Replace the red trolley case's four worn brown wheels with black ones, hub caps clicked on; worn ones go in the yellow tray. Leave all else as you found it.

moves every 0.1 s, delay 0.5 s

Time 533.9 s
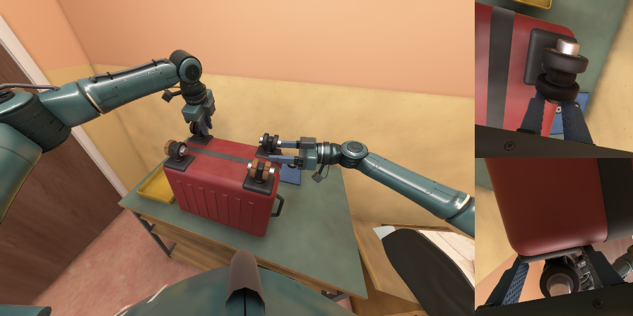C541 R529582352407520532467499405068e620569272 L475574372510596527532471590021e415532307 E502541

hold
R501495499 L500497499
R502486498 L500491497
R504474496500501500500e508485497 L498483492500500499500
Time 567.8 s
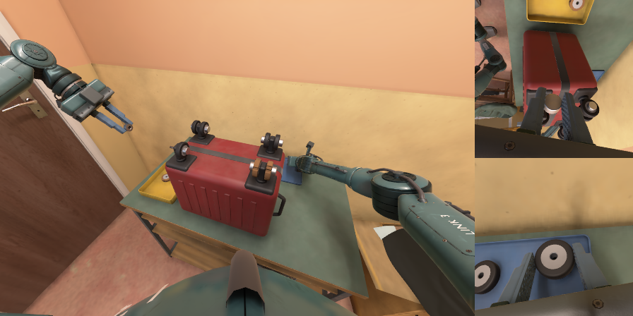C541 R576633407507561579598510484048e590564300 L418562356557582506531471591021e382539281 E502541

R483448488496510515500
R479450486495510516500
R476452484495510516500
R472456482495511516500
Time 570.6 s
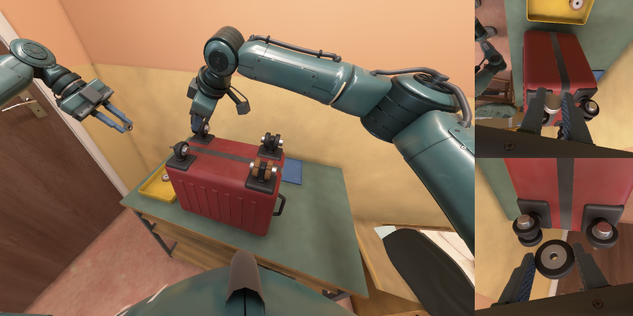C541 R467558353455582537476529407048e559527309 L418562356557582506531471591021e382539281 E502541

hold
hold
hold
hold
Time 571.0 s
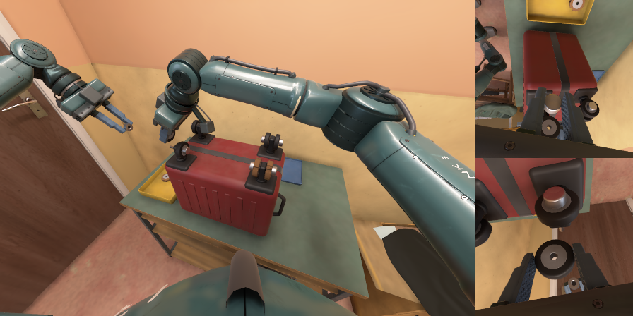C541 R450566348449580530467514407048e548533309 L418562356557582506531471591021e382539281 E502541

hold
hold
hold
R501507499
R501514498499499500500
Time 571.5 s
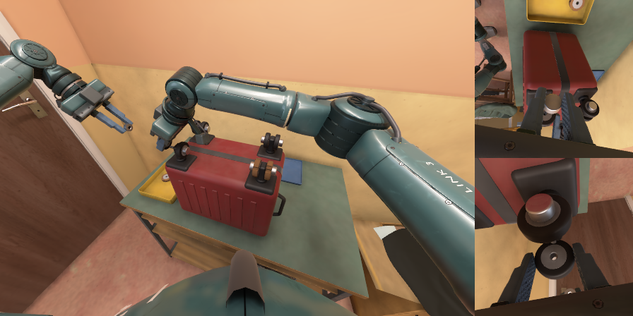C541 R448570348448580530467514407048e548535309 L418562356557582506531471591021e382539281 E502541

R502512498
R504505498500499500500
R507501497
R509500497
R511500496
R512500496
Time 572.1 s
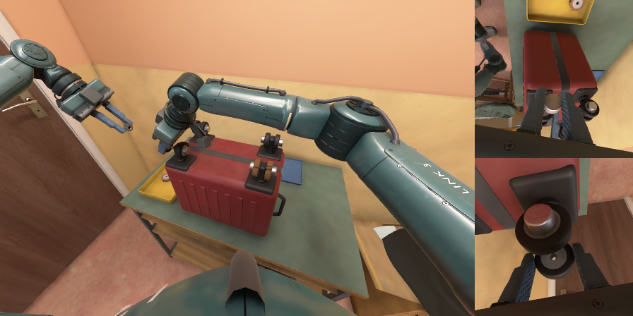C541 R449574347448580529467513406048e549537309 L418562356557582506531471591021e382539281 E502541

R509500497
hold
hold
hold
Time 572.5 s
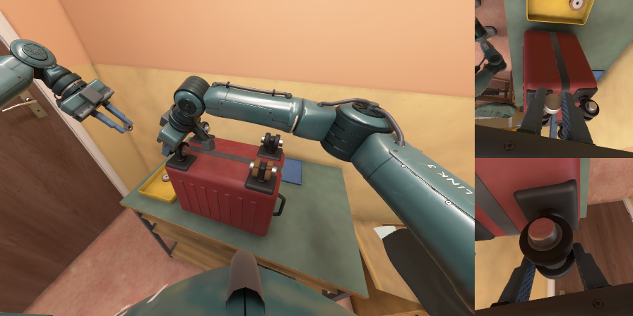C541 R452574346448580529468513406048e553537310 L418562356557582506531471591021e382539281 E502541

hold
R500500500500500500540
hold
R500499500
hold
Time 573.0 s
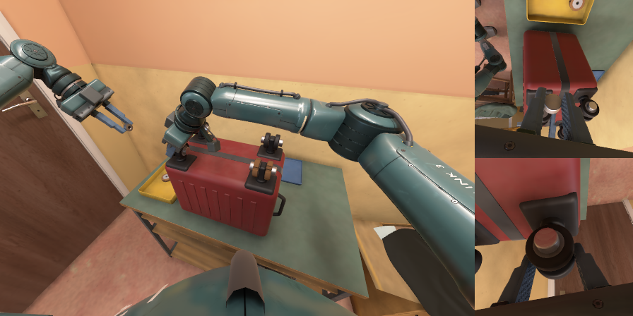C541 R454574345448580529468513406048e555537310 L418562356557582506531471591021e382539281 E502541

hold
hold
hold
hold
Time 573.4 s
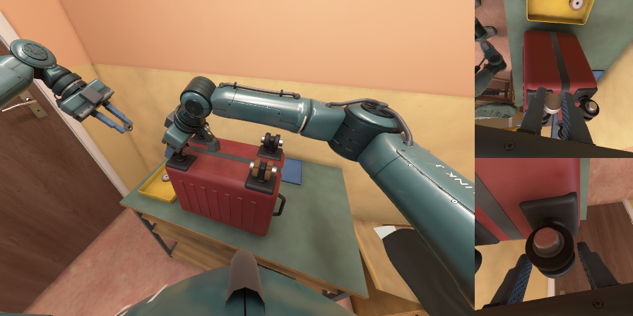C541 R454574345448580529468513406068e555537310 L418562356557582506531471591021e382539281 E502541

R500498500 L501501500
R502489498 L502503500
R505478496 L504506499
R516471492500500502500e518484499 L507508498
R528469490501500504500 L509510498
R539473488501500507500 L510510498
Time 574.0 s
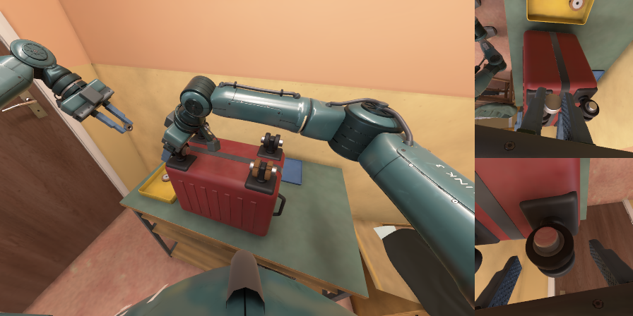C541 R454573345448580529468513406088e555537310 L418562356557582506531471591021e382539281 E502541

R546480487502499510500 L510510498
R549487487502499513500 L509508498
R550492487502499515500 L509507498
R551497486502499515500e567523472 L510506497
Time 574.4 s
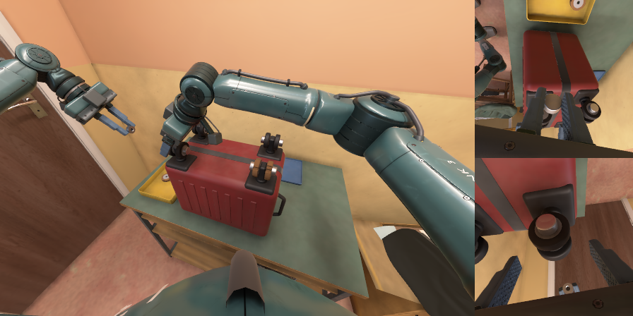C541 R459564343447579530467513406088e563532309 L420564356557582506531471591021e381541281 E502541

R551501485503499516500 L510506497
R550503484503499516500 L511505497
R549507483502499516500 L512505497
R547511483502498516500 L513505496
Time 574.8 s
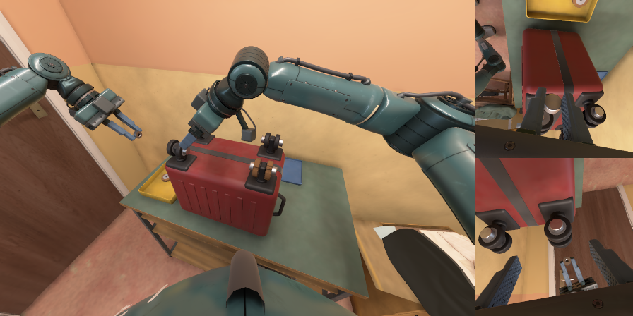C541 R480556337433567532466510406088e588537304 L424569355557582506531471591021e381542280 E502541

R544515483502498516500 L515504495501500499500
R537517485502499514500 L516503495e498498497
R529519487501499511500 L516503495
R521522491501499509500 L515502495
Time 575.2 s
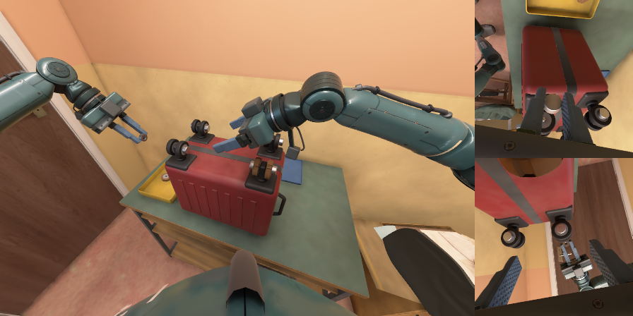C541 R501556330419549533465506406088e614548287 L429570354557582506531471591021e380543279 E502541

R515525494501499508500 L517503494
R509530496501499505500 L520501493
R504534498 L523501493
R499531500 L519501494
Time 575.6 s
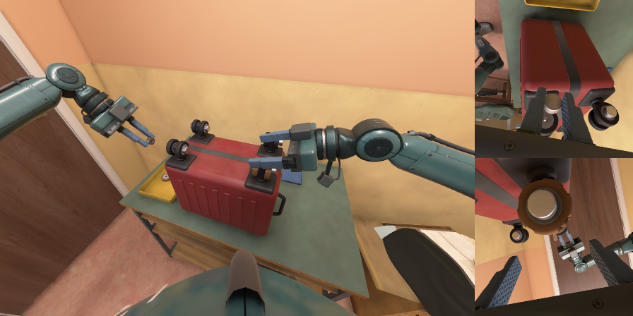C541 R517563324411531533466501406088e628556265 L435572352558581507531470590021e380544279 E502541

R496523501e496509502 L513501496
R497512501500500500500 L506500498
hold
R500501500
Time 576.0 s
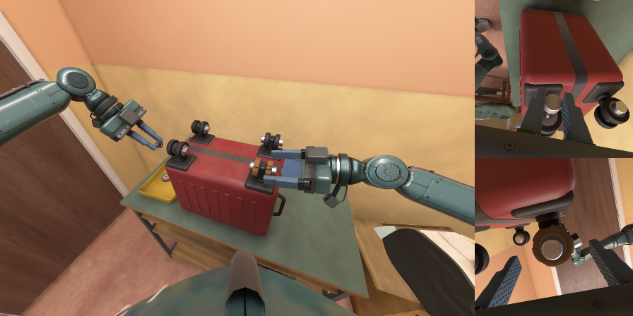C541 R521573322408523532467499406088e630562257 L442573349558581507531470590021e380544279 E502541

hold
hold
hold
R500499500500500500460
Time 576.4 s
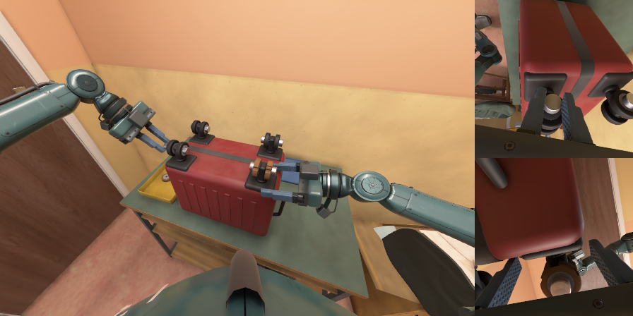C541 R520582322408523532467499406088e629565257 L447573348558581507531470590021e380545280 E502541

R500500500500500500460
R500500500500500500460
R500500500500500500460
R500500502500501500460
R500500501500501500490 L500500500
R500500501500501500490 L501500500
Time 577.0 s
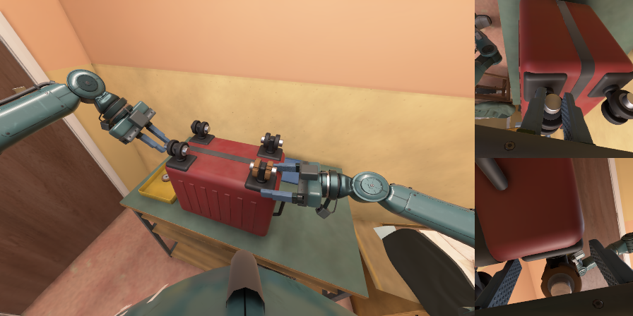C541 R520582322408523532467500406075e629565257 L447573348558581507531471590021e380545280 E502541

R501500501500501500490 L502500499
L503500499
L503500499
L504500499
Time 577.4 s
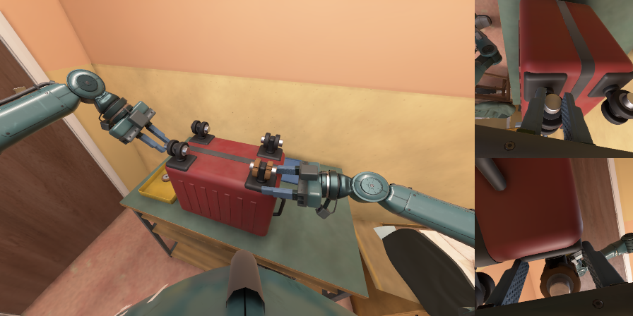C541 R520582322408523531467499405068e628565257 L447573348558581507531470590021e380545280 E502541

L504500499
R499499502 L506500498
R496499503 L508500497
R494499504 L511500497500501500500
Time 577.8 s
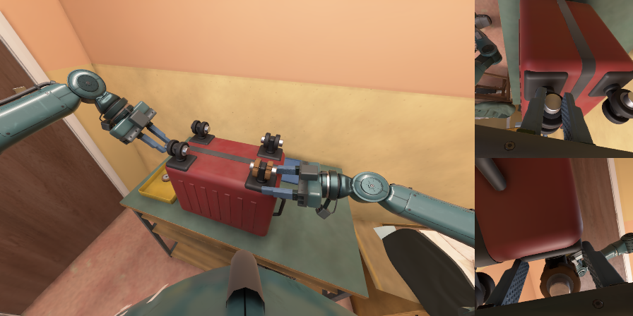C541 R520582322408523532467499405068e629565257 L448573347558581507531471590021e381545280 E502541

R491499505 L514500495
R490499505 L515500495
hold
hold
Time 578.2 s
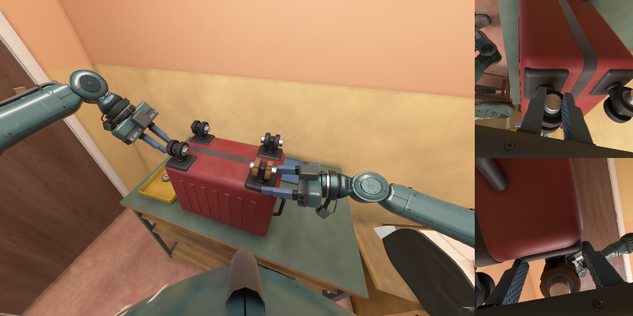C540 R520582322408523532467499405068e628565257 L449573347557582508530470591021e381545280 E502541

hold
R494499504 L507500497
R498499502 L503500499
R500499502 L500500500
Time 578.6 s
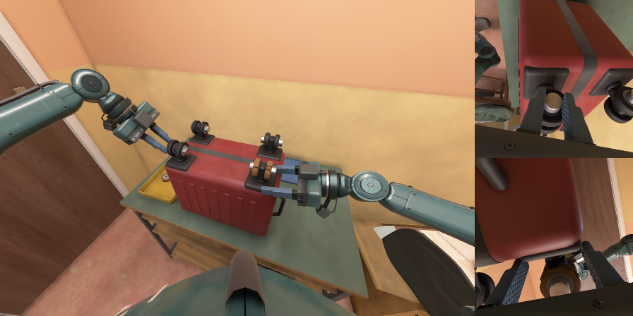C540 R520582322408525531467499405068e628565258 L450573347555583509530470591022e381544280 E502541

R501499501 L497500501
hold
hold
L496500501500500501516
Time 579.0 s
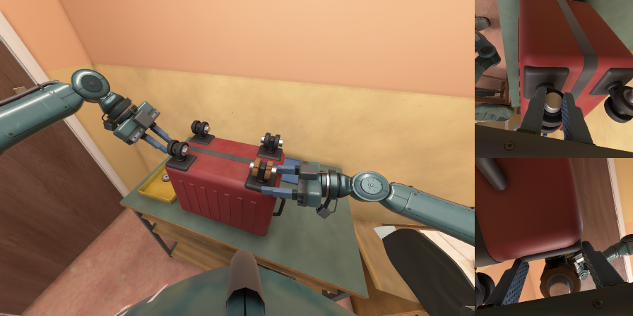C541 R520582322408524531467499405068e629565257 L450573347557582507531470590021e381545280 E502541

hold
hold
hold
L500498499
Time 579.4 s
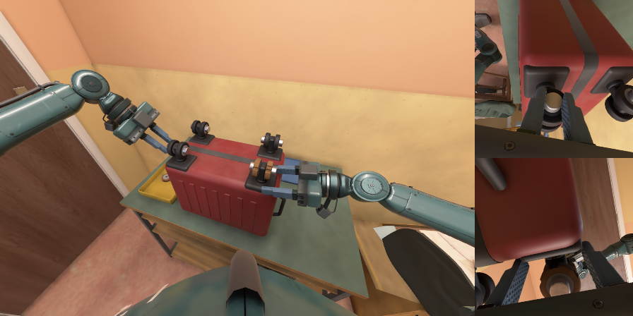C541 R520582322408524531467499405068e629565258 L450573347558581506531470590022e381545280 E502541

L500491497
L500482495
L505472490
L513467485e500487501
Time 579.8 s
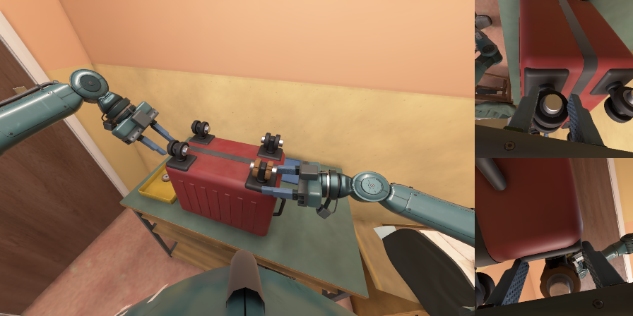C541 R520582322408524531467499405068e629565257 L449573347558582506532471590037e381545280 E502541

L526469481500500501500e504486505
L537475480e507487509
L545484480
L548491481499499501500
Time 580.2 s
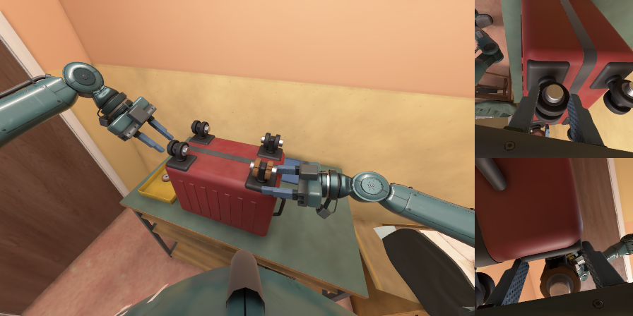C541 R520582322408524531467499405068e629565257 L451565344558582506532471590037e381543280 E502541

L549496482
L550499483
L550503484e523494522
L550507485500500500500e527493523
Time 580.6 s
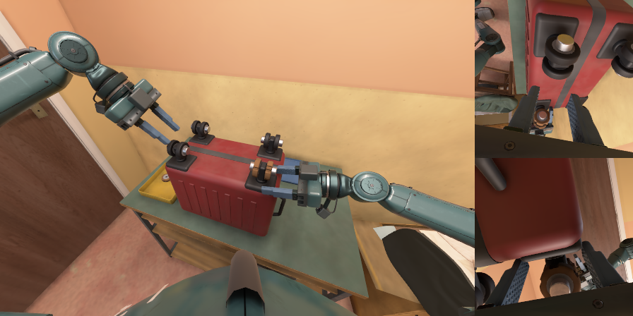C541 R520582322408524531467499405068e629565257 L464556337557582506532471590037e383538283 E502541

L548511487e528495522
L546515489500500500500e529497521
L537520494e524504517
L526522498e518507512
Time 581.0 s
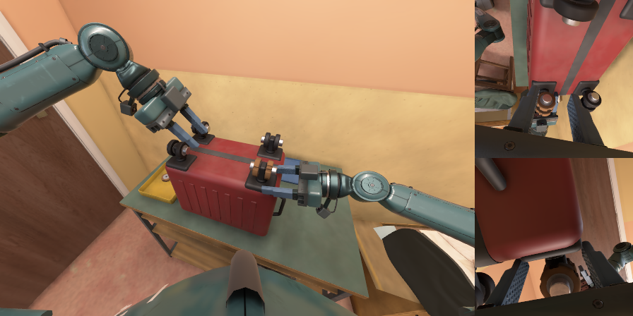C541 R520582322408524531468499405068e629565257 L484555329555583506531472591037e392535292 E502541

L513515500
L504505500500500500500
L500500500
hold
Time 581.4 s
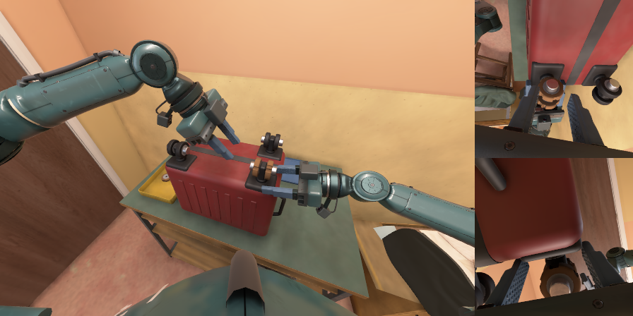C541 R520582322408524531467499405068e628565257 L504563325555584506532473591037e403534301 E502541

L500501501
L503508501
L506516502
L508518502
L507515502
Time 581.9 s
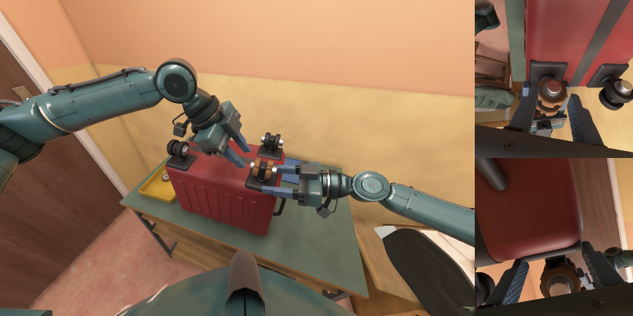C541 R520581322408524531467499405068e629565257 L506565325555584506532473591037e405536302 E502541

L506510501
L505506500
hold
hold
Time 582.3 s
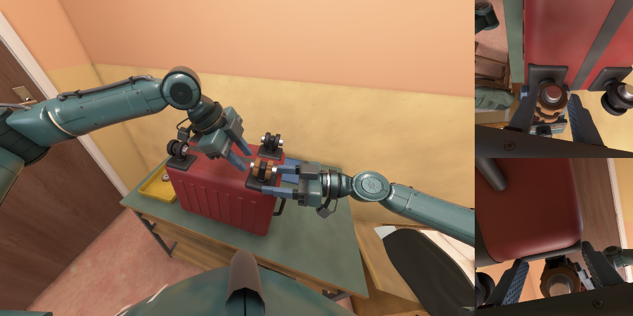C541 R520581322408524531468499405068e629565257 L508570326555584506532473591037e407538303 E502541

hold
L500500500500500500463
hold
hold
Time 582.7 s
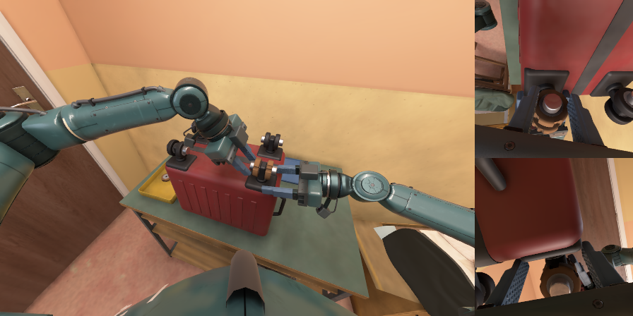C541 R520581322408524531468499405068e629565257 L510573326555584506531473591037e408539304 E502541

hold
hold
hold
R501499500 L498500501
R502499500 L494500502
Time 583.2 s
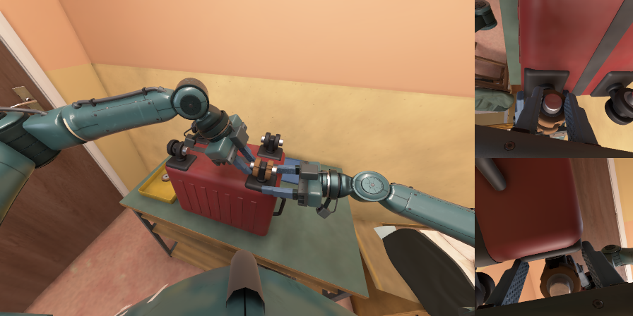C541 R520581322408524531468499405068e629565257 L510573326555584506531473591022e408539304 E502541

R504499500 L491500503
R505499499 L486500504
L489499503
L491500503
R502499500 L492500503
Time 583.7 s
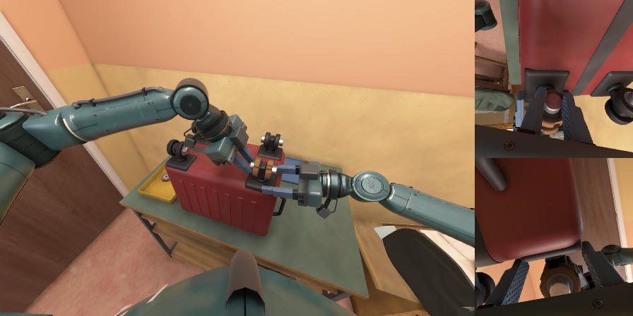C541 R520581322408523531468499405068e628565257 L509573326555583506531473591021e408540304 E502541

R499499501 L493500502
R498499501 L496500502
L498500501
hold
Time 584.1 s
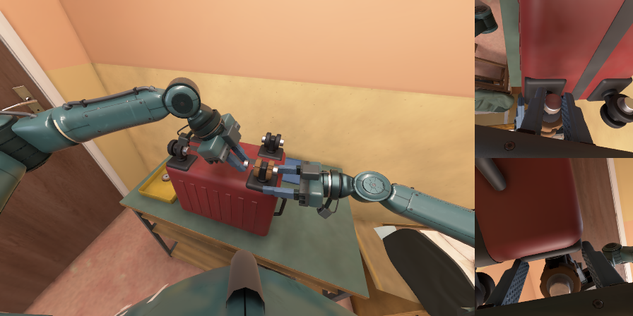C541 R521581322408523531468499405068e629565256 L505573327555583506531473591021e405540302 E502541

hold
hold
R499499501501501500520
L499500500
